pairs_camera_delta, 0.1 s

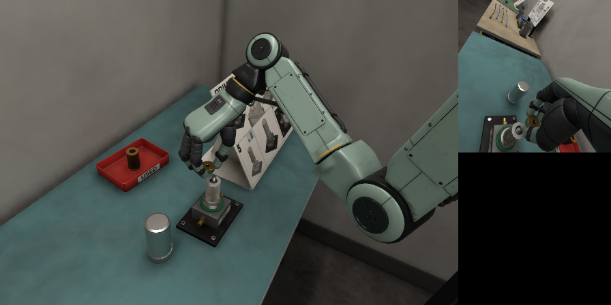R -46 27 700, -10 77 63, -88 23 -41, 20, tips 19 35 148, 33 74 150, 6 75 150, -14 52 68. Camera 636, 9 -77 -63

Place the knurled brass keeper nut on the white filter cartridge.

position x=+12 y=+6 z=+1 rotation rx=+0.1 ry=-4.3 rz=-4.3 grip=-15 thumb thumb_x=+3 thumb_y=+40 thumb_z=-17 index index_x=-5 index_y=-20 index_z=-8 middle middle_x=+1 middle_y=-22 middle_z=-10 ring ring_x=+0 ring_y=+0 ring_z=+0
